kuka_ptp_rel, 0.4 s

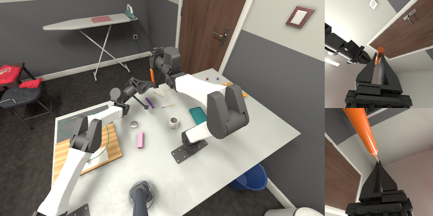R joints -4 -22 132 -25 87 9, 479 -312 295, 100 -1 8, 0 99 16, 3. L joints 46 74 50 -68 52 54, 431 -284 181, 0 -89 45, 86 -23 -46, 14. Camera -94 -40 642, 55 -33 -76, -52 -86 0

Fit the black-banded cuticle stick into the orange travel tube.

R: PTP_REL {A1 0.74, A2 -2.71, A3 7.43, A4 -4.75, A5 0.41, A6 0.30}
R: GRIP(0.0)
L: GRIP(9.8)
